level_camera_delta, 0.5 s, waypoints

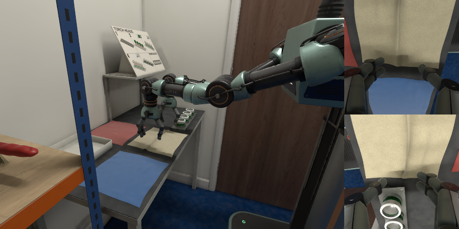R -8 398 977, 0 100 -1, -93 0 37, 62, tips 0 -40 145, 12 39 147, -12 39 147. L -89 396 795, 0 100 0, 93 0 -37, 70, tips 0 44 145, 12 -43 147, -12 -43 147. Base. Camera 1216, 1 34 94, 100 -3 0

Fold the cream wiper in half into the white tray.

R501550501502499501501t500500500i500499500m500500500 L499552499501500501500t500500500i500500500m500500500 B500500500
